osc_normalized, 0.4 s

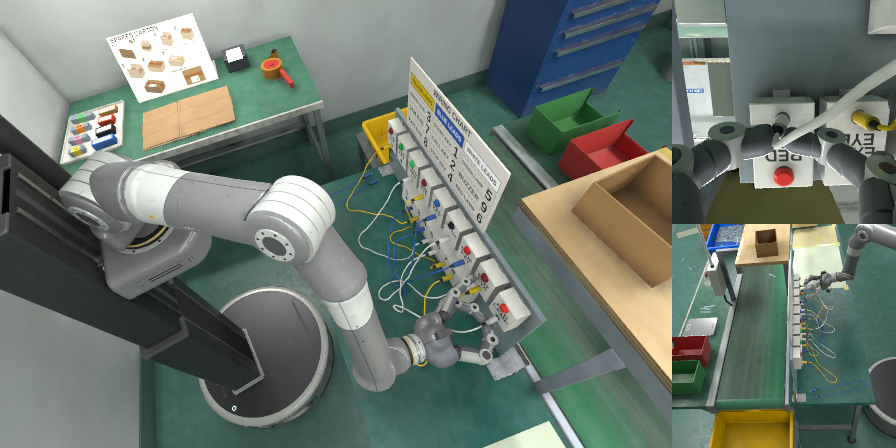R 611 -482 970, 97 -14 -20, 16 98 7, 4, tips 0 -18 159, 30 94 176, 0 9 161, -30 94 176. Base. Camera 286 -576 1781, 17 53 -83, 87 -48 -13

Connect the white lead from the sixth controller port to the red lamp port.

[-0.029, 0.021, -0.001, -0.001, -0.002, -0.005, 1.00, 0.000, 0.000, 0.000, 0.000, 0.000, 0.000, 0.000, 0.000, 0.000, 0.000, 0.000, 0.000, 0.000, 0.000, 0.000]
